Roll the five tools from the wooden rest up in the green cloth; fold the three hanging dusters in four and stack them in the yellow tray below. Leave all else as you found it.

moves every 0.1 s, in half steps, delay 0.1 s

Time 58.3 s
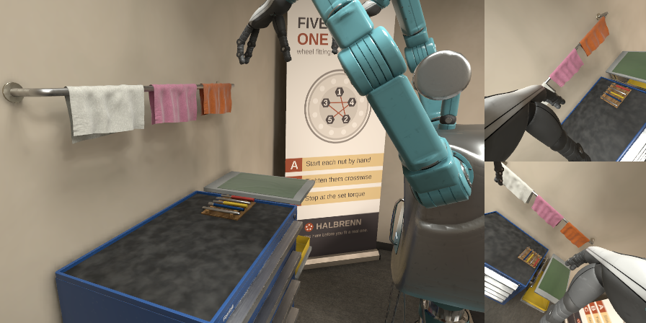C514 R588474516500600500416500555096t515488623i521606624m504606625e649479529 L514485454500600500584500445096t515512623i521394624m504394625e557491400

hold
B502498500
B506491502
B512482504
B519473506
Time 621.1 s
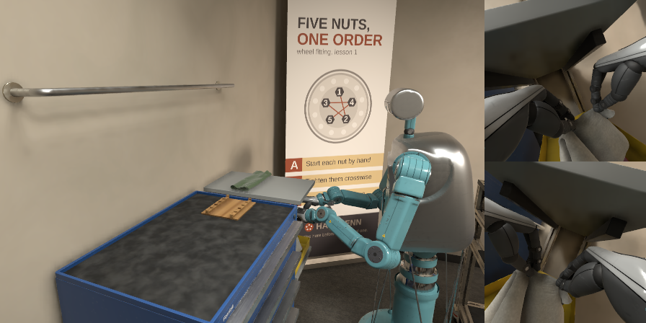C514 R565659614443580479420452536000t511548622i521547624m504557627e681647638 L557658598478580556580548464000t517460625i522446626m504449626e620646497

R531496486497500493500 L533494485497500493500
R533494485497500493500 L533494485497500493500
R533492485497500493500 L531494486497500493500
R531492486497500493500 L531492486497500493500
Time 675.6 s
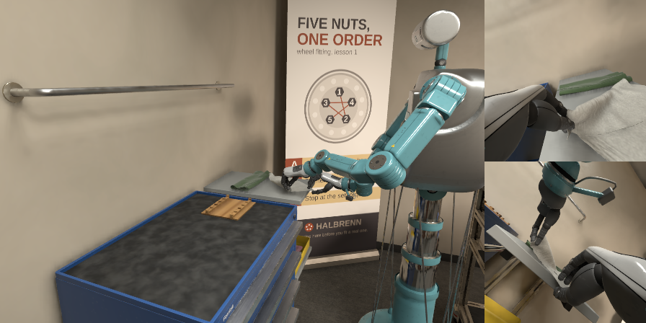C514 R578617593434564539444423532013t516533625i521560626m505562625e667574617 L549609580486586548597521490000t516456625i522449626m503457624e609566487

R499496503t500505500i500494500m500495500
Ri500494500
R498498501t499504500i500493499m500495500
Rt499505500i500492499m500495500
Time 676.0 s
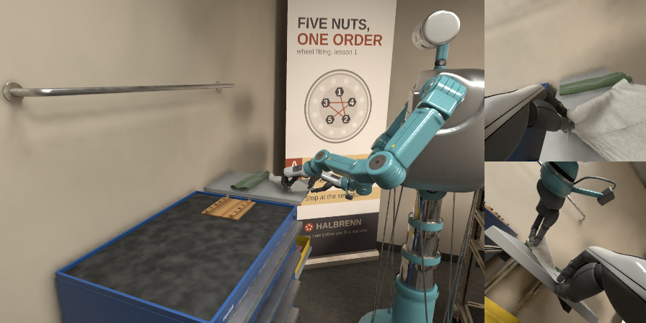C514 R578617594434564539444423532003t516538625i521556626m505556625e666574618 L549609580486586548597521490000t516456625i522449626m503457624e609566487

Rt500505500i500492498m500495500
Rt500507500i500497499m500495500
Rt500508499m500494499
Rt501508498i499495498m500497498
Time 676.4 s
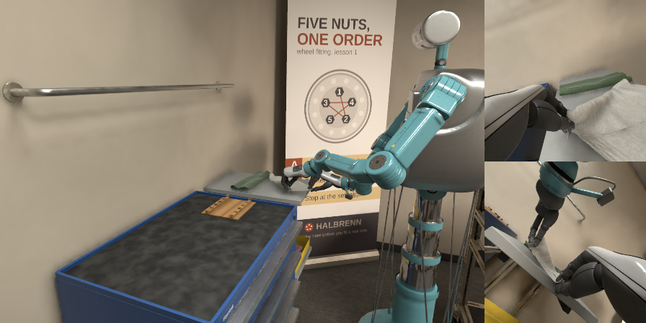C514 R578616594434564539445423532000t515540626i522553626m504554627e666574618 L549608580486586548597521490000t516456625i522449626m503457624e609566487

Rt502515494i498487496m500494497
Rt503526489i497479491m500488494
Rt504532486i497476489m501486494
hold
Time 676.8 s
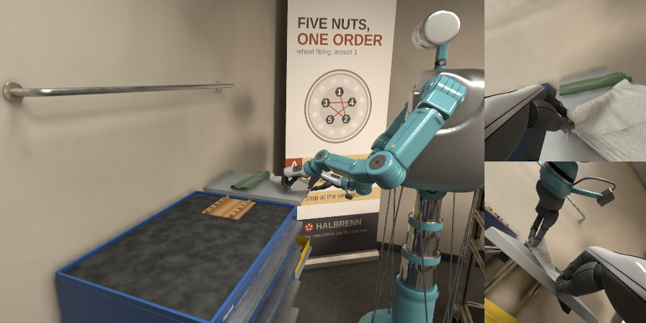C514 R578616594434564539445423532000t514543625i522552626m503553626e666574618 L549608580486586548597521490000t516456625i522449626m503457624e609566487

hold
hold
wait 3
R498504501
R498502501 L499498498
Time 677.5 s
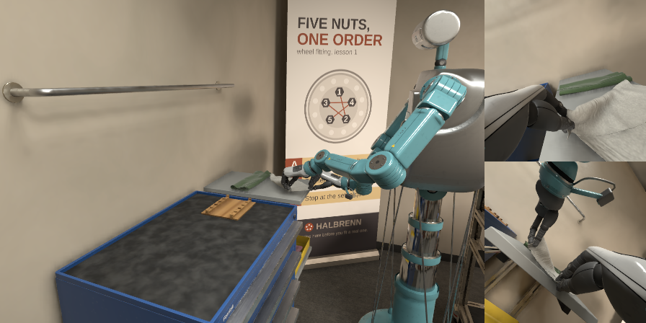C514 R578616594434564539445423532000t514544625i523551626m507553627e666574618 L549608580486586548597521490000t516456625i522449626m503457624e609566487

R501496502 L499496498
R502490504 L499492498
R499484507497498499500 L500488500498502501500
R499476512495498498500 L501484497496502500500
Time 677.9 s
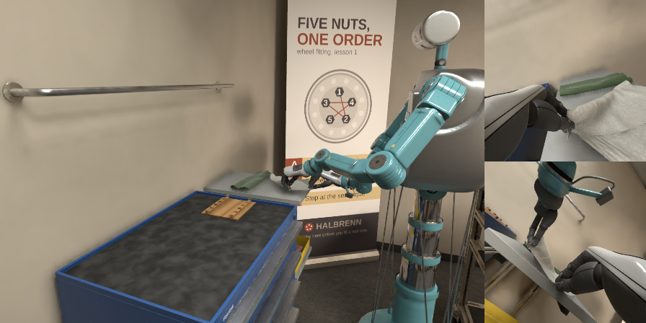C514 R578614594434565538444424532000t514544625i523551626m507552627e667574621 L549607580486587548597521489000t516456625i522449626m503457624e609565487

R499468513492496497500 L503480497494502501500
R499462518491494495500 L503472497492502501500
R497458523489492494500 L502468499489502500500
R496456526488490492500 L504466498487504501500
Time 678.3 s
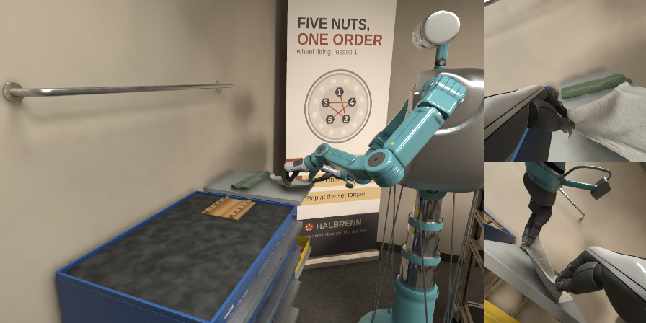C514 R578606598435569531440428535000t514544625i523551626m507552627e668573631 L549601579487589543597521487000t516456625i522449626m503457624e606563486

R497454528485490491500e502480563 L503464497484504503500
R497452528484490490500 L503462497484504503500
R496450530484490490500 L504460498484504503500
R496452530482490490500 L505462496484504503500
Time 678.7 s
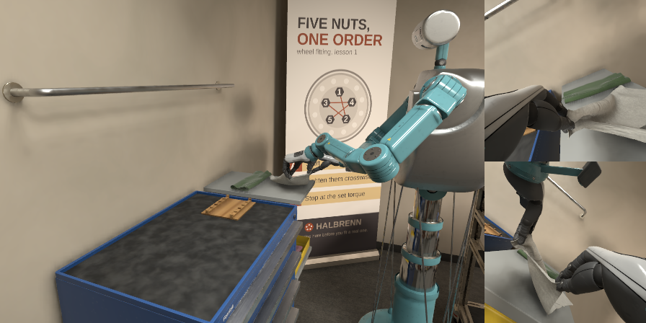C514 R577596603438577518432437538000t514544625i523551626m507552627e669568644 L550594578486593533596521481000t516456625i522449626m503457624e603559487

R495452528482490490500 L505460496484504503500
R495450528482490490500e502470552 L503458497484504503500e475474509
R496450526484490490500e500466548 L502456499483504501500
R494450527485492491500e500468544 L501454497482504504500
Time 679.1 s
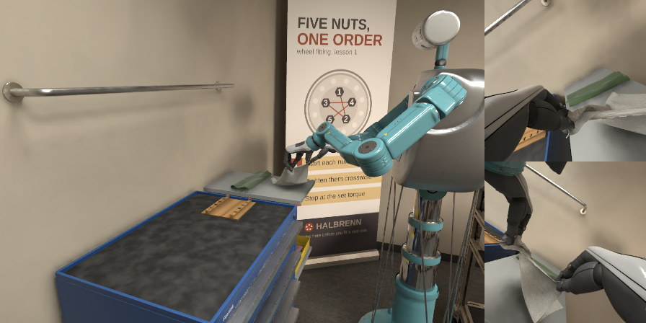C514 R577586609443582503425447540000t514544625i523551626m507552627e670562654 L551585577484596522595521476000t516456625i522449626m504458623e598554489

R494450525483492492500e499468538 L504452500482504504500
R495450522482492490500 L504452500482504504500
R494448520484492490500 L503450501482504504500
R492450521484494490500 L504450498480504505500
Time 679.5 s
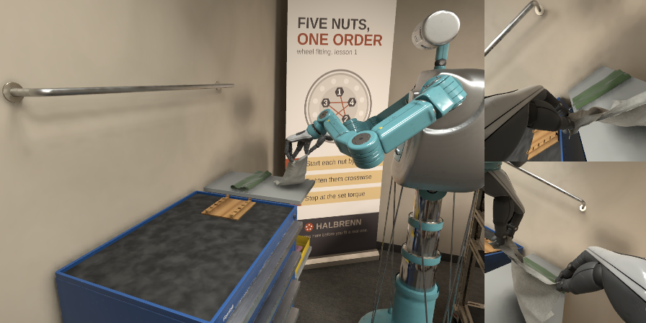C514 R576576613449585490420457541000t514544625i523551626m507552627e669555662 L552575576482598510593520471000t516456625i522449626m504458623e593549493

R492450521484494490500 L504450498480504505500
R493448519484494490500 L504450500482504504500
R494448520484494490500e494460527 L503450501482504504500
R494450520483494492500e496458526 L503450501480504505500
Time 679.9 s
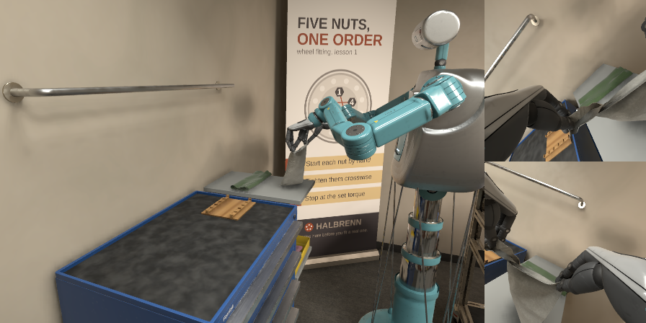C514 R575565616456587478415468541000t514544625i523551626m507552627e668548667 L552564576479598498592519465000t516456625i522449626m504458623e589543498

R493454519485494491500 L502454499482504504500
R494458516488494492500 L504460498485502505500
R495466513489496494500 L502468499486502504500
R497474512491496495500 L502474499490502502500
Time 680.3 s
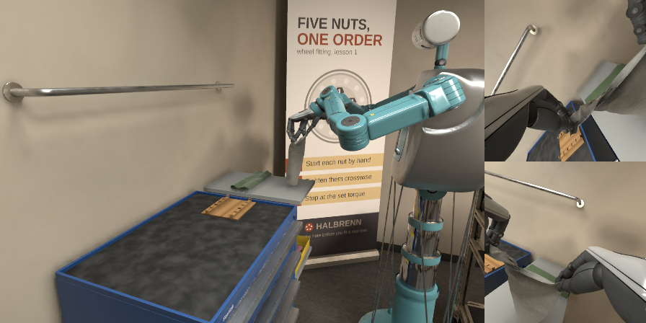C514 R574556619462587468412476541000t514544625i523551626m507552627e668542671 L553555575475596487590518461000t516456625i522449626m504458623e587538503

R497482508494498496500 L500482500494502501500
R498488505497498497500 L501488502496502500500
L500494500
L500498500498500501500
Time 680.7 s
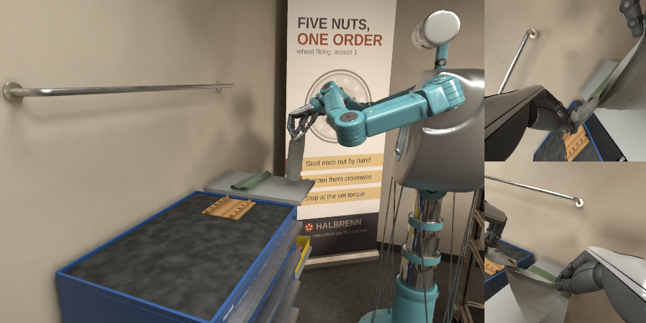C514 R573553621464586464411480540000t514544625i523551626m507552627e668540672 L553552575475595484590517459000t516456625i522449626m504458623e586536504

R500500500
hold
hold
hold
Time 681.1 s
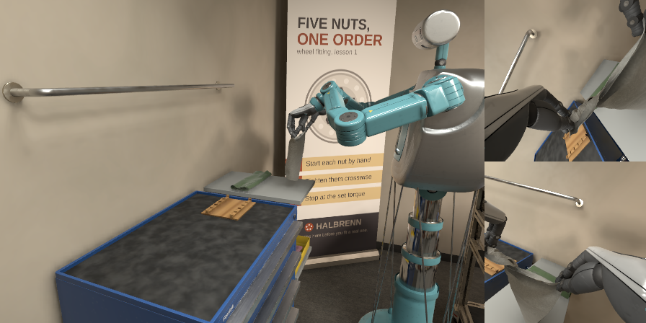C514 R573553621464586464411479540000t514544625i523551626m507552627e668540672 L553552575474595483590517459000t516456625i522449626m504458623e586535504

hold
hold
hold
hold
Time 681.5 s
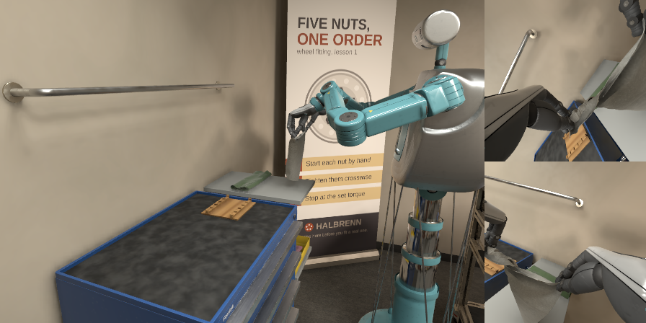C514 R573553621464586464411479540000t514544625i523551626m507552627e668540672 L553552575474595483590517459000t516456625i522449626m504458623e586535504

hold
hold
R499496498 L499500498504500498500
R498492496 L499500498507502497500
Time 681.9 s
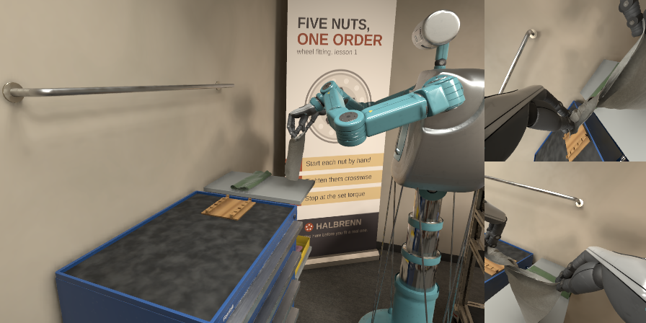C514 R573553620464586464411479540000t514544625i523551626m507552627e667539672 L553552575475595484590517459000t516456625i522449626m504458623e586536504

R496484495 L498500496513502494500
R494478492 L498498495518502492500
R491472489 L496500495523504487500
R490468487 L495500494528506485500e508510455
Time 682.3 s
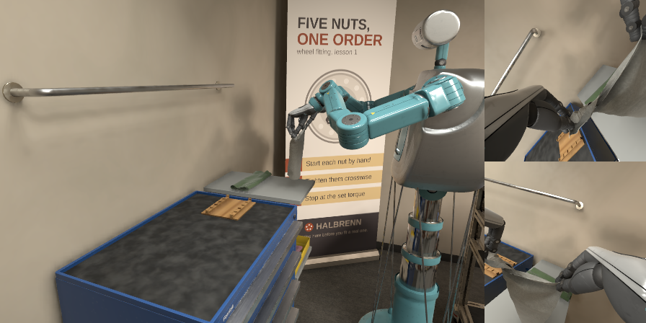C514 R572549619464586464411479540000t514544625i523551626m507552627e665538671 L553552575481598497590516460000t516456625i522449626m504458623e587538499

R489462485 L494500492532506483500
R489462485 L494500492534506483500
R488460483 L493502494534506483500
R489462485500502500500 L494504496533506485500
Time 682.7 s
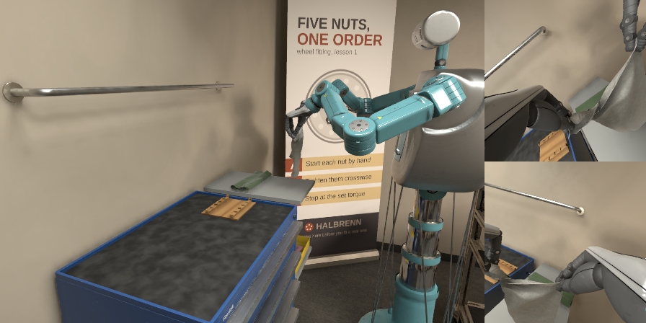C514 R569541616464586464411480540000t514544625i523551626m507552627e659534668 L552552574493598521590515459000t516456625i522449626m504458623e590541489

R489464485 L496506500533504485500
R488468488502500499500 L497510503534504483500
R491472489 L500514509534506483500
R491474489501500497500 L500518511534506483500
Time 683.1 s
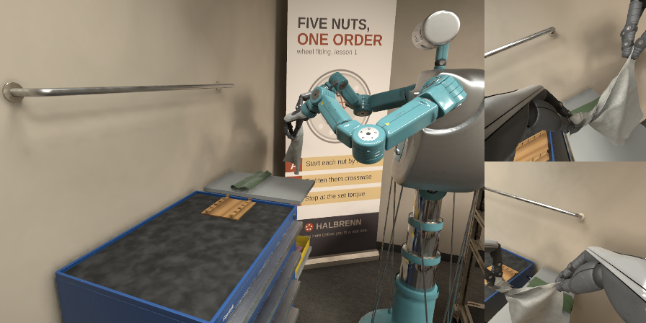C514 R567534613465587465411480540000t514544625i523551626m507552627e655529665 L552554576506590543590513459000t516456625i522449626m504458623e594546483

R491476489501502497500e482474490 L502522514534504483500
R490478492501502497500 L502524519534504483500
R490478492501500497500 L503524521534504483500
R491478491503500497500 L503526521531504482500
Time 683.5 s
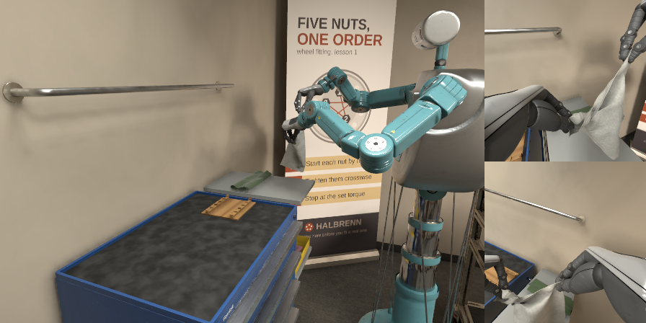C514 R565529611466588466411481541000t514544625i523551626m507552627e651525663 L553558580519575563591512459000t515456625i522449626m503457624e600553481

R492480493 L502526519532504483500
R492482493501500497500 L503524516530504484500t503470487m502505497
R493482494 L502520514527502486500t502482492i498512495m501498499
R493486494502500499500 L501516513521502488500t500505499i499495499m500484501
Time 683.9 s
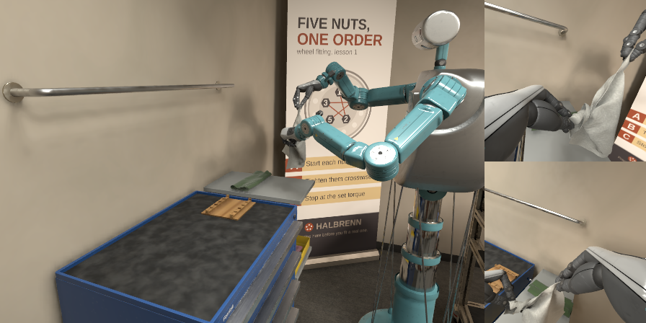C514 R563525609468589467410482541000t514544625i523551626m507552627e648521661 L553563584528557577591509459000t516456625i523449626m505454625e604559481

R496490495 L503510512516502493500t500518500i499483500m499474503
R497494499 L501506508509500496500t500521499i499480500m500478501
L501504502504500498500t500522499i498482499m500486500
Lt500511499i499492499m500494498
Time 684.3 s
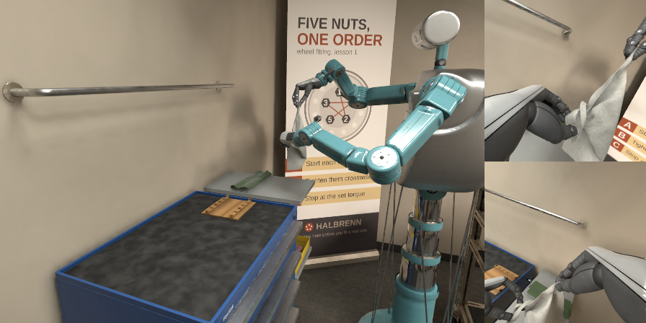C514 R563523609468589468410482540000t514544625i523551626m507552627e647520660 L554564586531550581591509459029t515474624i522430626m504431626e606561483

Lt500504500i499498500m500498500
Lm500499500
L500502500i500501500
L499502498502500499500t500502500i500498500m500497500
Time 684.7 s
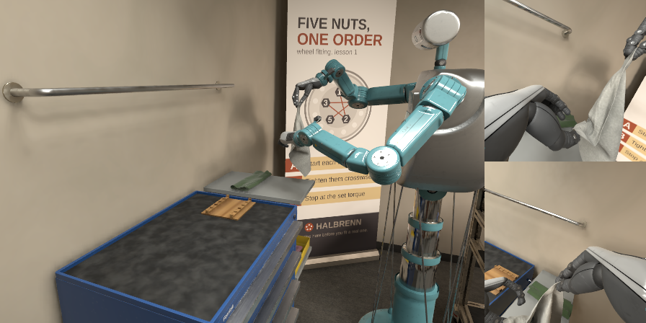C514 R563523609468589468410482540000t514544625i523551626m507552627e647520660 L554564586531550581591509459035t515478624i521428626m504429625e606561483

L497506493505500496500t500507500i500493500m500492500
L496510486508502494500
L493516479512502492500
L489522472514500492500
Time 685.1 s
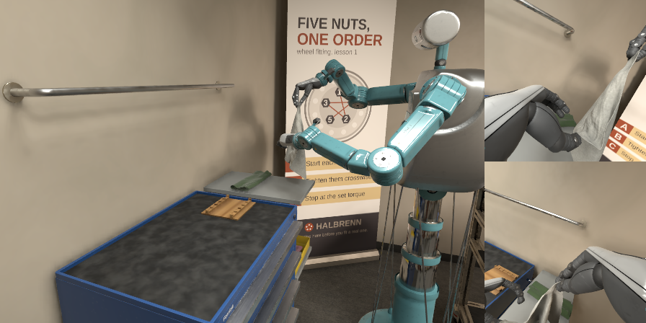C514 R563524609468589468410482540000t514544625i523551626m507552627e647520660 L553566583534544583591508459048t515484624i521422626m504421625e607562481

L488528468517500490500
L486530465518502487500t500501500
L486530465520502486500
R500500500499502498500 L487526466519500489500
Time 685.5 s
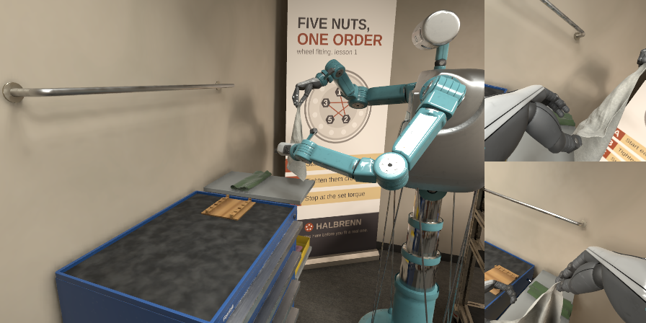C514 R563524609468589468410482540000t514544625i523551626m507552627e647520660 L550571576538530588591506459050t515485624i521421626m504421625e612566482

L489524472516500491500
R500500500500500500500 L492520477512502492500
R500500500 L495514485508502494500
L496508491506500495500
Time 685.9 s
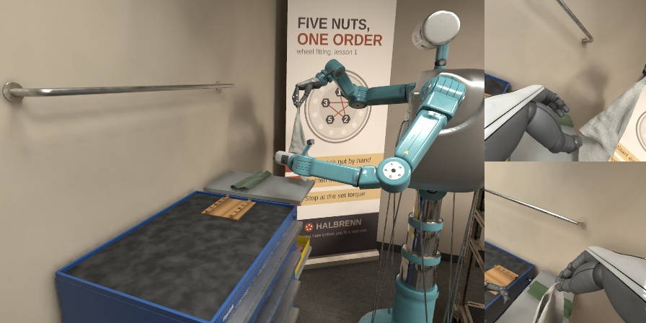C514 R563524609468589468410483541000t514544625i523551626m507552627e647520660 L549575571540519590591504459050t515486624i521421626m504421625e615569484

L498504495
L499502498
hold
hold
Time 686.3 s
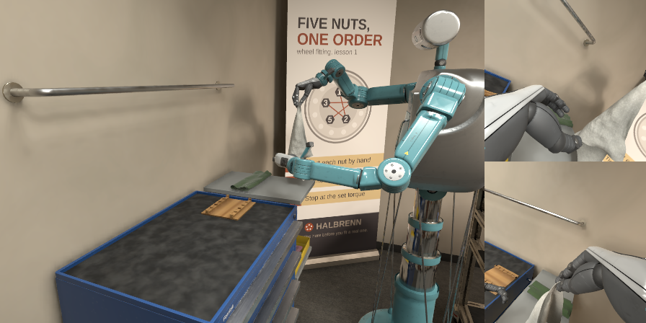C514 R563524609468589468410483541000t514544625i523551626m507552627e647520660 L548575571540517590591504459050t515486624i521421626m504421625e615570485

hold
hold
hold
hold
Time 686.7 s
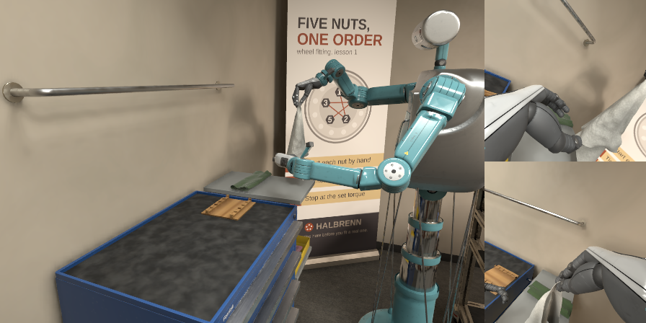C514 R563524609468589468410483541000t514544625i523551626m507552627e647520660 L548575571540517590591504459050t515486624i521421626m504421625e615570485

hold
hold
hold
hold
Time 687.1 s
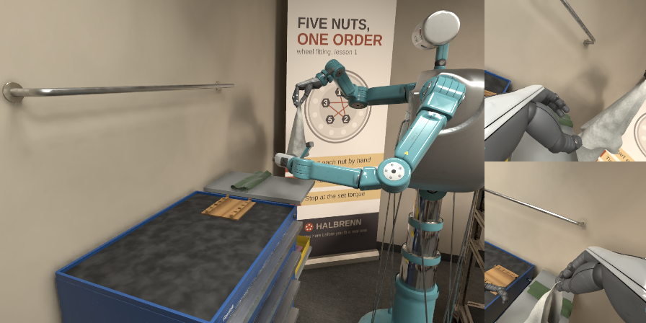C514 R563524609468589468410483541000t514544625i523551626m507552627e647520660 L548575571540517590591504459050t515486624i521421626m504421625e615570485

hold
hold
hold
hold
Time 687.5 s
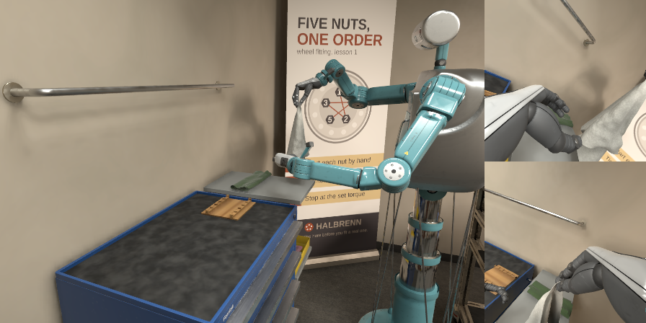C514 R563524609468589468410483541000t514544625i523551626m507552627e647520660 L548575571540517590591504459050t515486624i521421626m504421625e615570485

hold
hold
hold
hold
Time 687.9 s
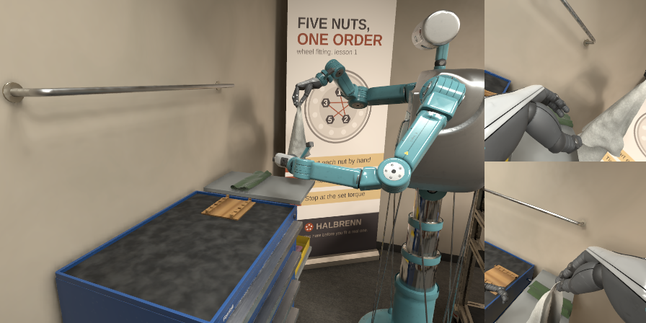C514 R563524609468589468410483541000t514544625i523551626m507552627e647520660 L548575571540517590591504459050t515486624i521421626m504421625e615570485

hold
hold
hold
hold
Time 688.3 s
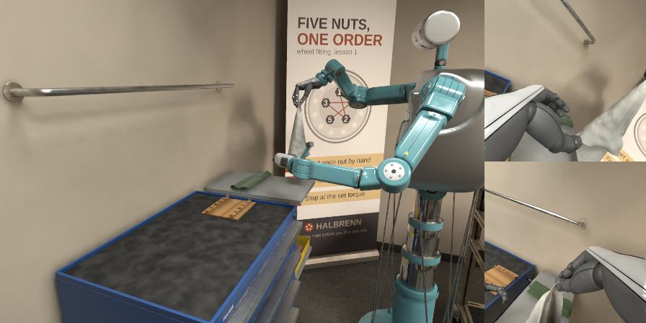C514 R563524609468589468410483541000t514544625i523551626m507552627e647520660 L548575571540517590591504459050t515486624i521421626m504421625e615570485

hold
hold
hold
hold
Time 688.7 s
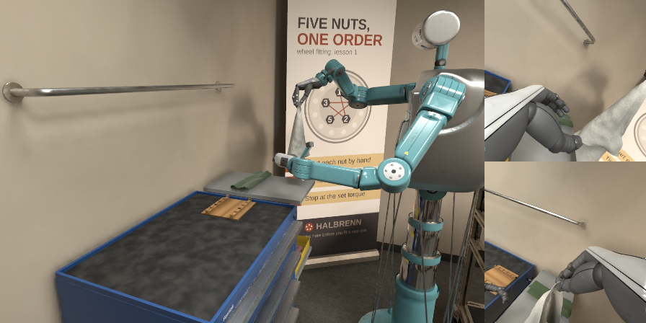C514 R563524609468589468410483541000t514544625i523551626m507552627e647520660 L548575571540517590591504459050t515486624i521421626m504421625e615570485

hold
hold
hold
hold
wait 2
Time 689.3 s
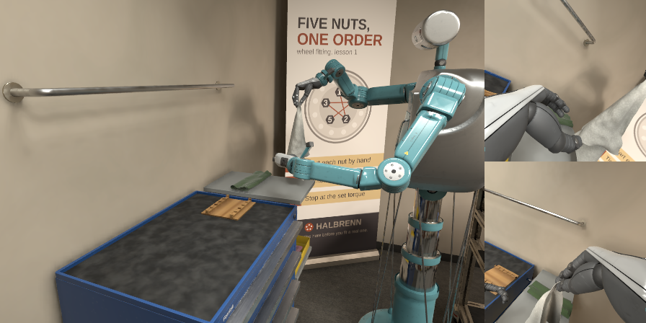C514 R563524609468589468410483541000t514544625i523551626m507552627e647520660 L548575571540517590591504459050t515486624i521421626m504421625e615570485

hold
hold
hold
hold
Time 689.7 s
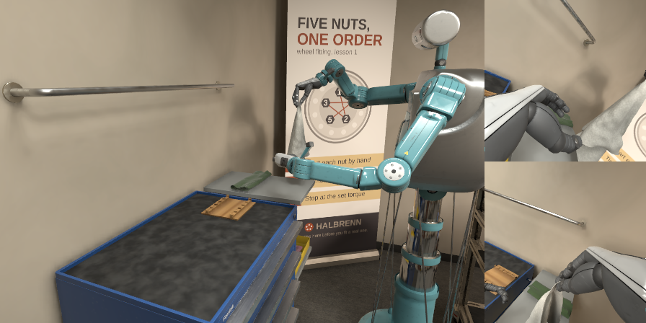C514 R563524609468589468410483541000t514544625i523551626m507552627e647520660 L548575571540517590591504459050t515486624i521421626m504421625e615570485

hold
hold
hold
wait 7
Le491488484
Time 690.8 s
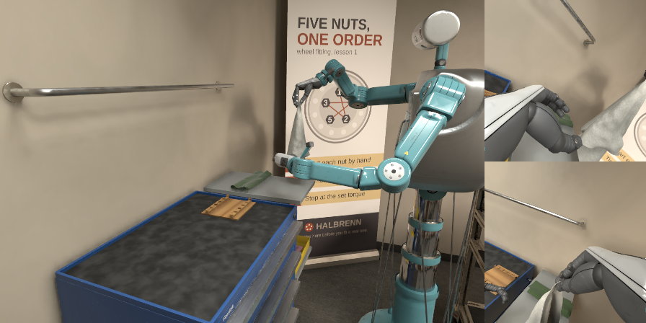C514 R563524609468589468410483541000t514544625i523551626m507552627e647520660 L548575571540517590591504459050t515486624i521421626m504421625e615570485

Le484478474
Le483474472
Le483476477
R500500500500502500500
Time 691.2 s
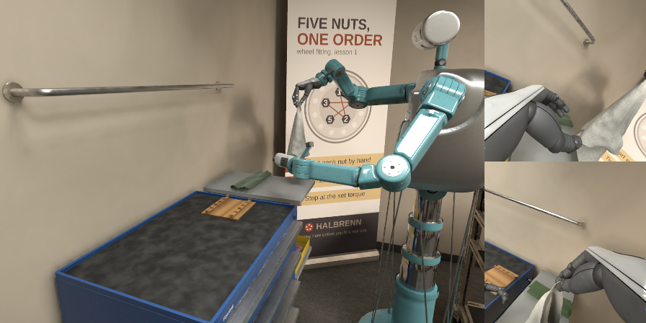C514 R563523609468589468410483541000t514544625i523551626m507552627e647520660 L548575571540517590591504459050t515486624i521421626m504421625e612565479

R500500500500504500500 L503500501500498500500
R500500500500506500500 L505500502500496500500
R501500502500508500500 L507500501500494500500
R501498502500512500500 L510500502502490499500
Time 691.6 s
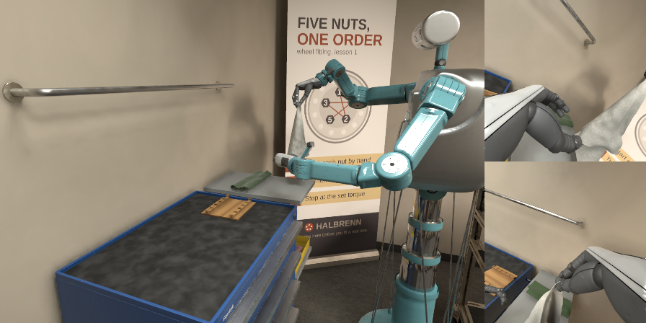C514 R563524609467589469412483544000t514544625i523551626m507552627e647520659 L549575571538517591592504461050t515486624i521421626m504421625e612565478

R499498503500516500500 L512502503502488499500
R500500504500520500500 L515502504502486499500
R500500504502522499500 L517500503502484499500
R500500504502524499500 L518500505502482499500
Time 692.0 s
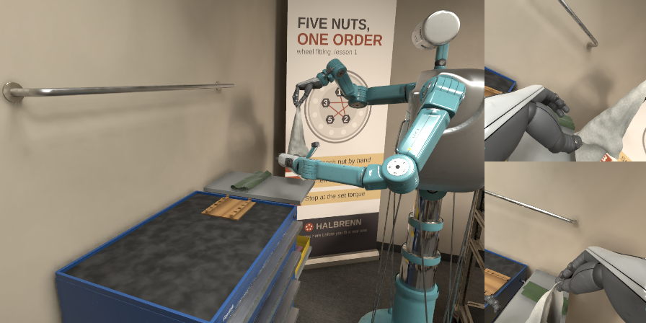C514 R563524610463589473418483554000t514544625i523551626m507552627e645519657 L551576572529516594595504470050t515486624i521421626m504421625e617566474

R500500504500528500500 L520502506502480499500
R500500504500530500500 L520502506504478498500
R500500504500530500500 L522500505504478498500
R498500505500528500500e487478482 L523500507504480498500
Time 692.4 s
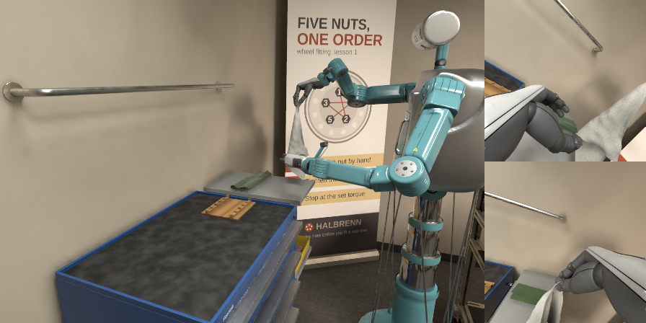C514 R562523611459589481430483570000t514544625i522551626m507552627e642517652 L555576573515514598599503485050t515486624i521421626m504421625e620565468

R497500503500528500500e489466485 L521500508502480499500
R498500505502530499500e487462482 L521500508502480499500
R500500504502530499500e489464481 L519502507502478499500e494492496
R500498504500528500500e490464478 L520502511504478498500e506510508
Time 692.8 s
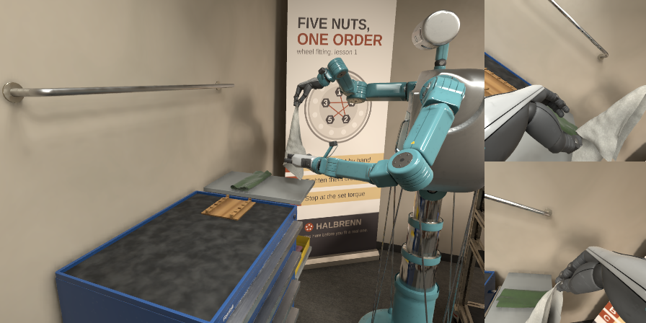C514 R562524613456589491447482583000t514544625i522551626m507552627e640510649 L559576575500512599600503500050t515486624i521421626m504421625e616559465

R500498504500528500500e488464474 L519500513502480499500
R500502504500530500500e491468475 L518502516502480499500
R499500503500530500500e489466472 L516502517503480501500
R499500503500528500500e490470469 L517502519503478501500e509520516
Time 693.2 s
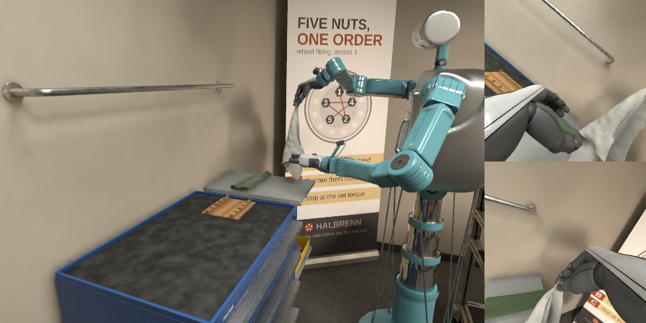C514 R562524614455589500466482592000t514544625i522551626m507552627e638503643 L562576577485510598599502515050t515486624i521421626m504421625e618563469

R499500503500528500500e491472467 L517500519503478501500e517532532
R500500504500530500500e493470466 L516498521504480500500
R499500503500530500500 L516502521504480500500
R501498502502528499500e493476459 L514502522503478501500
